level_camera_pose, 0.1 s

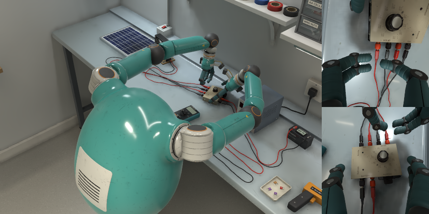R 273 1108 1417, -52 77 37, 57 -1 82, 126, tips 0 -75 146, 12 74 146, -12 78 146. L 215 1114 1505, -8 99 -14, -51 -16 -85, 15, tips 0 17 130, 12 -15 131, -12 -15 131. Base. Camera 1147, -1 65 76, 100 1 0
R568777604448577537557499582126t500500500i500500500m500500500 L554778626492599486449484415015t500500500i500500500m500500500 B500500500

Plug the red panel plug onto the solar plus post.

R567771602448577536557500582126t500499500m500497500 L553772626497600495448494415013t500499500i500500501
